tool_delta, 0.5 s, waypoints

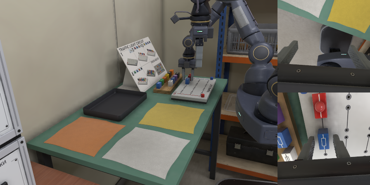R 277 488 1438, 0 100 0, 91 0 -41, 40. L 205 228 878, 0 100 0, 20 0 98, 110. Base. Camera 550, -2 37 93, 100 4 0

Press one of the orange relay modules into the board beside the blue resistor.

R501465448 L500500500500500500500
